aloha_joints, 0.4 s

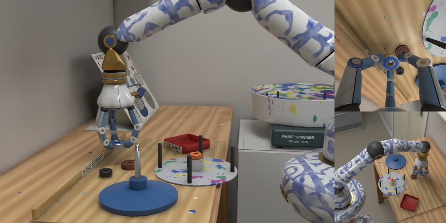R joints 15 44 14 73 -10 64 -114, 620 -70 69, 0 1 -100, -39 92 1, 37, tips 0 -26 145, 23 14 145, -22 13 145. Torso joints 515. Camera 436 918 351, 6 -98 -20, -100 -5 -2
[0.270, 0.775, 0.239, 1.272, -0.175, 1.116, -1.996, 0.26, 0.000, -0.026, 0.145, 0.023, 0.014, 0.145, -0.022, 0.013, 0.145, 0.515]

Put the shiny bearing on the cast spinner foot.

[0.177, 0.629, 0.282, 1.390, -0.166, 1.154, -1.911, 0.15, 0.000, -0.009, 0.138, 0.001, 0.001, 0.134, 0.000, 0.000, 0.133, 0.515]
